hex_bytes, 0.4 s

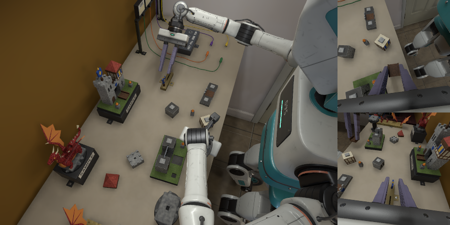R -19 765 714, -26 70 -67, -94 -1 35, 29. L 131 808 374, 21 91 37, 87 0 -49, 35. Base. Camera 1715, 0 84 54, 100 0 0

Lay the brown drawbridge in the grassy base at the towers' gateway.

800800800800800800C617B777872A9807FD4D4FF2800800800
